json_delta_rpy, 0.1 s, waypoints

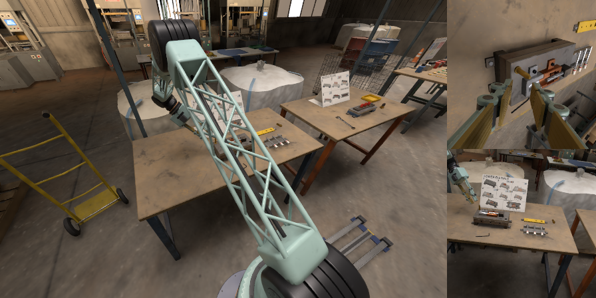R 842 -84 159, -35 -60 -72, -9 -74 66, 34. Base. Camera 56 174 775, 67 -32 -67, -43 -90 0

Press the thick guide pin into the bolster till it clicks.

{"arm": {"position": {"x": 0.0, "y": 0.0, "z": 5.0}, "rotation": {"roll": 2.4, "pitch": -10.2, "yaw": -14.3}}}
